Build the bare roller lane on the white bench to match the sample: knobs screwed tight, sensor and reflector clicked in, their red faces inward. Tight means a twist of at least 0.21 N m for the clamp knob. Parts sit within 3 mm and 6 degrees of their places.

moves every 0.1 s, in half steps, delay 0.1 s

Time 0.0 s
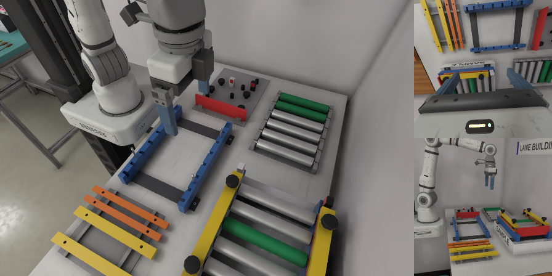C551 R486573326500600500544500590110e426501396

hold
B500500499
B500500496
B500500491
B500500485
B500500480
B500500477
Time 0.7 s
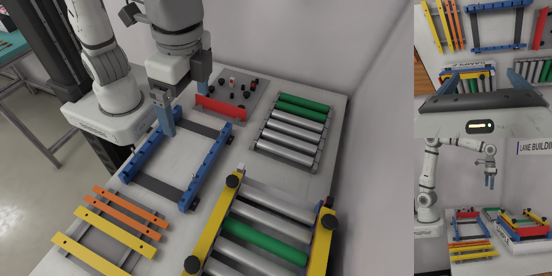C551 R485573325500600500546500589110e425501396

B500500476
R498500499 B500499476
B500499479
B500499483
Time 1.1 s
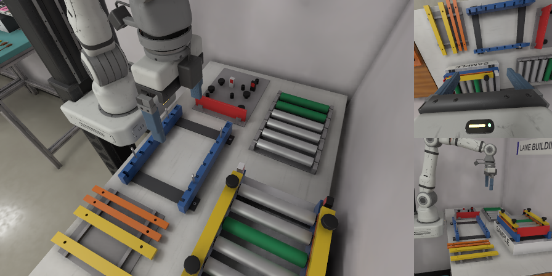C551 R481573322500600500549500587110e425501395

R502500501
hold
hold
hold
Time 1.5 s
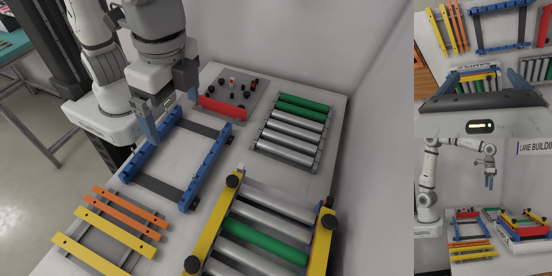C551 R480573321500600500550500586110e424501394

hold
hold
hold
B500500500
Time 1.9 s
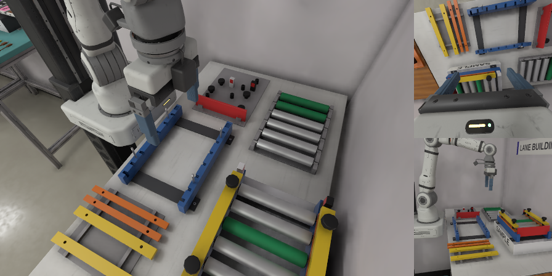C551 R480573321500600500550500586110e424501395

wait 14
B498500500
B490500500
B478500500
B469500500
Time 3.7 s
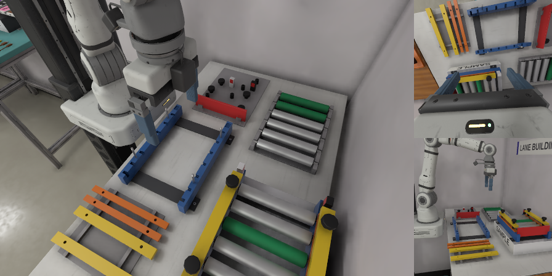C551 R478573322500600500550500586110e421501397

B468500500
B475500500
hold
hold
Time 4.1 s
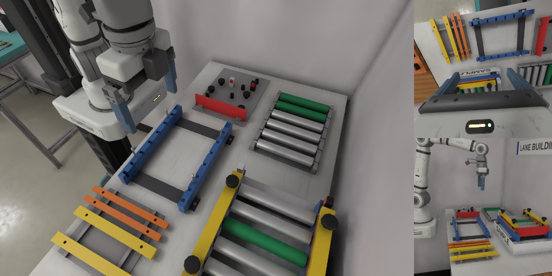C551 R468573328500600499550500586110e413501401

hold
hold
hold
hold
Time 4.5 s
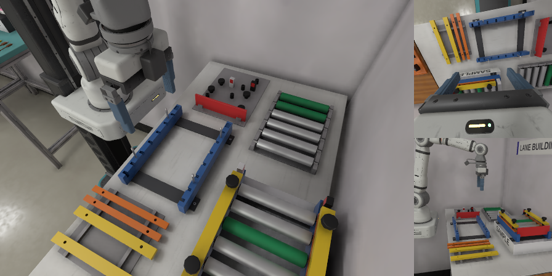C551 R468573328500600500550500586110e412501402

R522514511500500500460
R543530525502500501460
R568546539502498501460
R583554546500498500460
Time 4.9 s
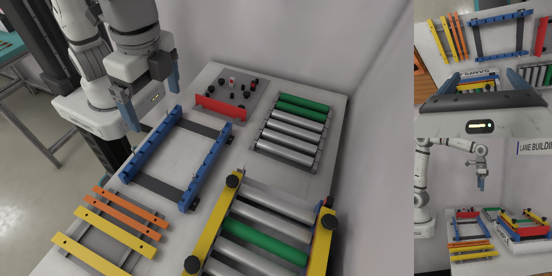C551 R474577331500600500550500586099e415501400

R588558549500500500460
R590560551500500500460
R591560549500500500464
R591560549500498497500
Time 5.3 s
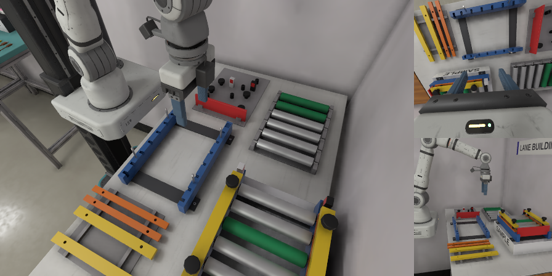C551 R491589341499600500550501587063e425504397

R590558551
R590560551
R591560552
R593560550
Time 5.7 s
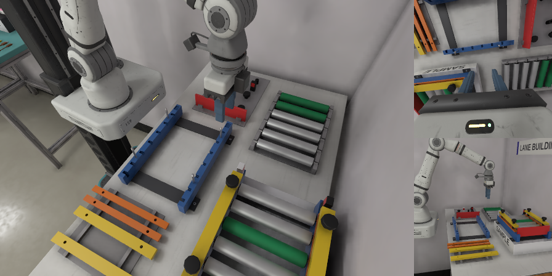C551 R509601351500600500549500587041e437508395

R591558549500498500500
R590560551
R590560551
R590560551
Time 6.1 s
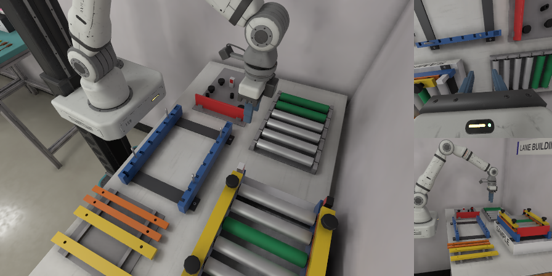C551 R525611360499600500548501588041e449513394

R589558548
R591560549501498498500
R591560549
R588562549
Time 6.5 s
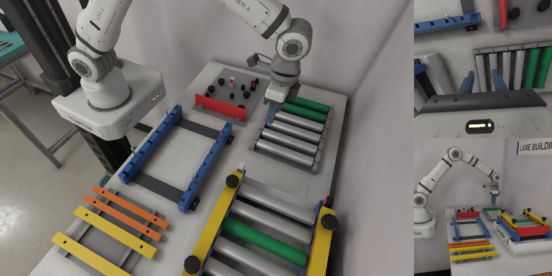C551 R546625371499600500548500588041e468527396

R585564547
R580566543
R560560533
R537550521
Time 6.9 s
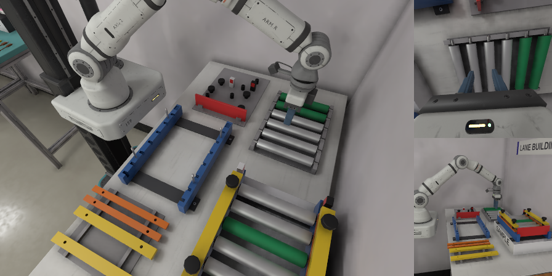C551 R562638380499600500547500588041e481541398

R516528509500498497500
hold
hold
hold
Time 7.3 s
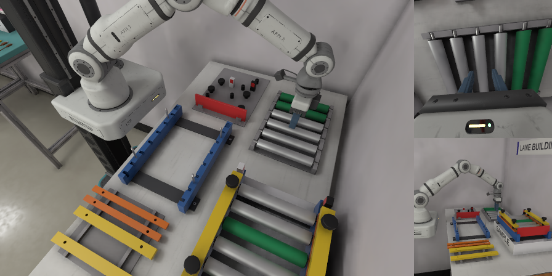C551 R565643382500600500547500588041e483543399

hold
hold
R494504498
R490510497
R491518498
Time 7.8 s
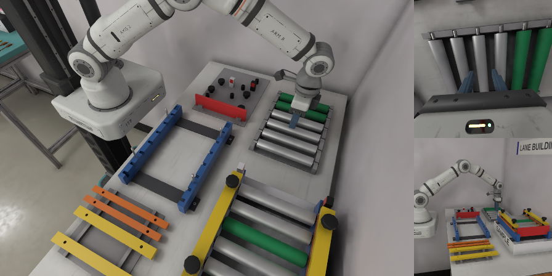C551 R565643382500600500547500588041e483543399

R496524499
R500534500
R500540500
R498534499
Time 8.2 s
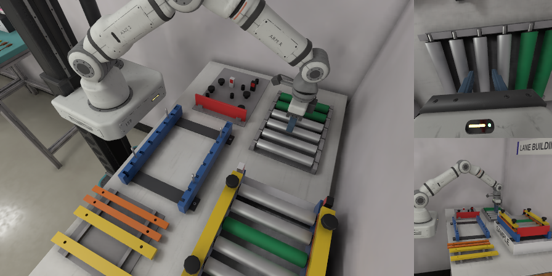C551 R564649382500600500547500588041e485546398

R500520500
R500506500
hold
R499500502500500500460
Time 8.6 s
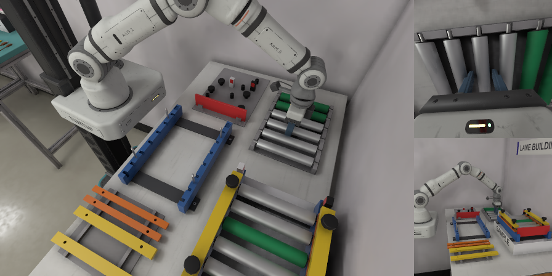C551 R564653382500600500547500588041e485547398

hold
hold
hold
hold
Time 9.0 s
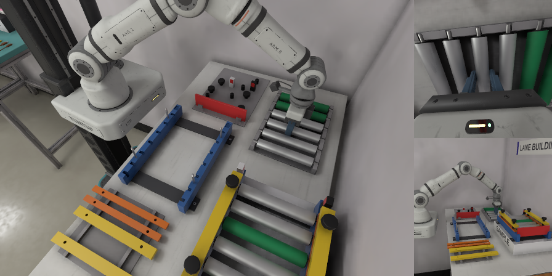C551 R564653382500600500547500588029e485547398

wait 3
R498474499
R496448499
R477422500
R450416503
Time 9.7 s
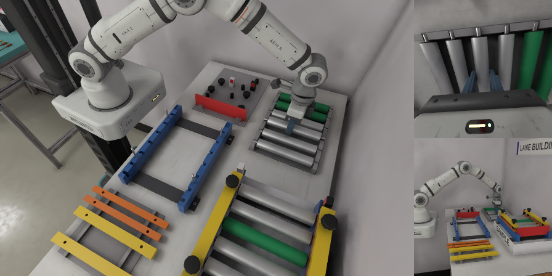C551 R564648382500600500547500588029e484544398

R421428505
R398450505
R387470507500498503500
R384476507
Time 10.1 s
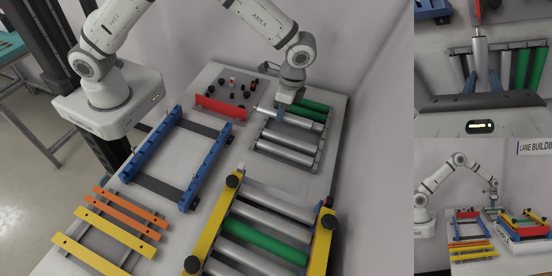C551 R547634382501600500547500588029e467525400

R384480507
R382480506500500500500
R382482506
R381480508
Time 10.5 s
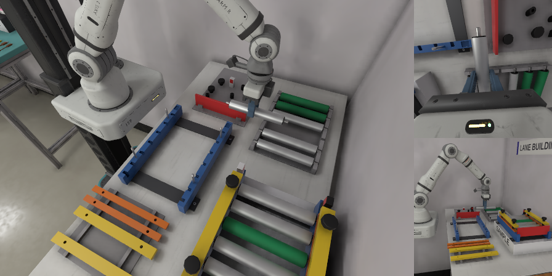C551 R524631384500600500546500589029e451513403

R384480507
R384480507500498500500
R384484507
R385490506
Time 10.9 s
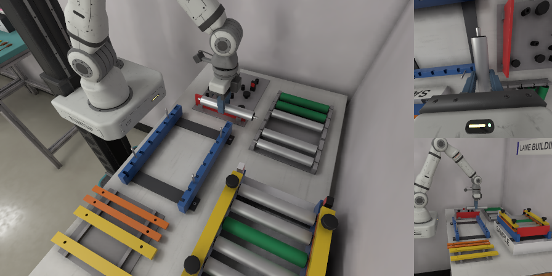C551 R501627385501600500545500589029e432505406

R401504505
R424522505500500503500
R458548503
R483570500
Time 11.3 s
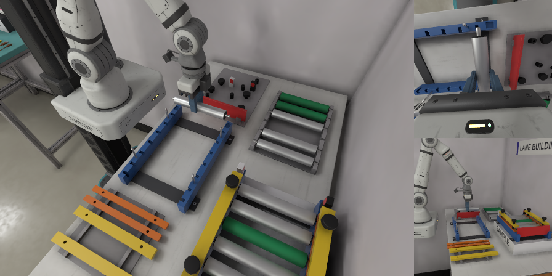C551 R482629386500600500545500589029e425502407

R497572500
R500560500
R500532500
hold
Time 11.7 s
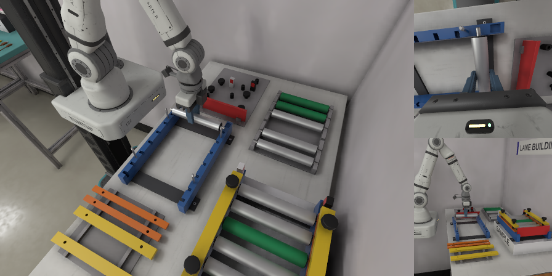C551 R481643386499600500545500589029e435506403

hold
hold
hold
R499504502
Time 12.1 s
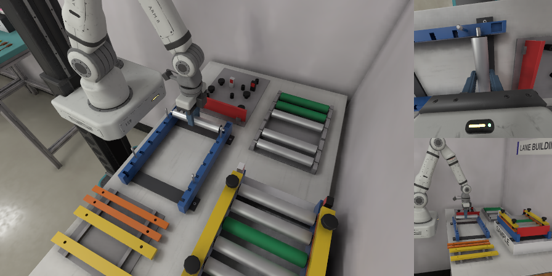C551 R482643386500600500545500589029e435506403

R499508502
R500512500
R500514500
R500514500
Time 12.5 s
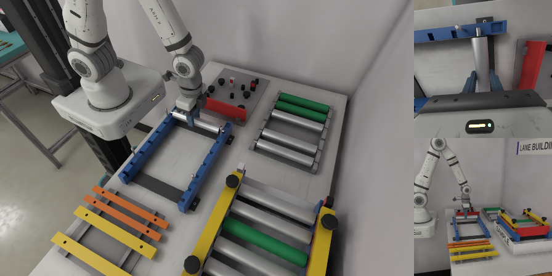C551 R482645386500600500545500589029e437507402

R499514502
R500508500
hold
hold
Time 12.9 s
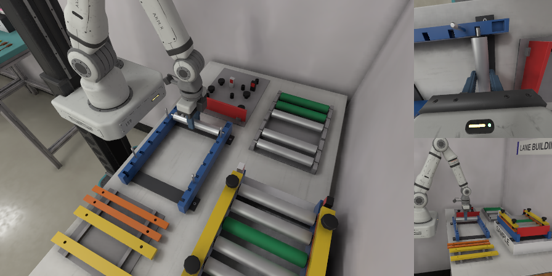C551 R482648386500600500545500589029e439508402

hold
hold
R500500500500500500510
R500500500500500500508
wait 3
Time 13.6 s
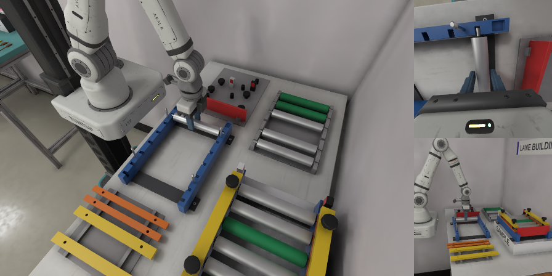C551 R482648386500600500545500589037e439508402

hold
R500484500
R500458500
R512440501498500499504
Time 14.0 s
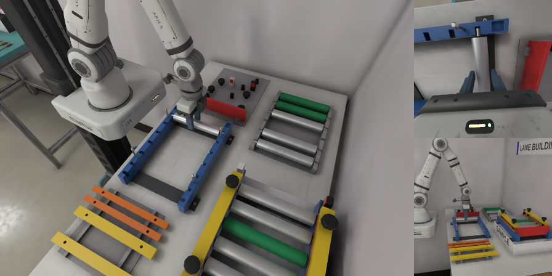C551 R482644386500600500545500589037e436506403

R533442503
R566458505500500500500
R594478506
R610494508
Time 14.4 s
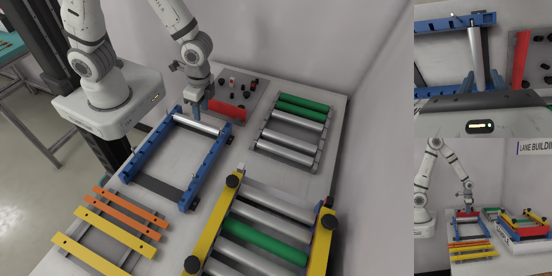C551 R493635387500600500545500589041e436506405

R614502509
R614506509
R614506509
R614508509
